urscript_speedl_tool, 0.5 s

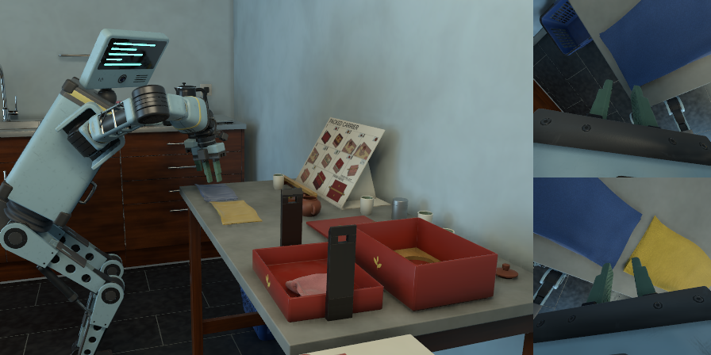R -182 397 1735, 19 98 -2, 86 -17 -48, 30. L -253 398 1956, 13 98 13, -44 17 -88, 29. Base. Camera 479, 0 22 98, 100 -1 0

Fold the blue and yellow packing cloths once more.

speedl(in_tool([0.009, 0.036, 0.003, 0.12, -0.12, 0.67]), a=5) # right
rq_move(179) # right
speedl(in_tool([0.008, -0.031, 0.001, -0.14, -0.11, -0.67]), a=5) # left
rq_move(181) # left
set_base([0.000, 0.000, 0.000])
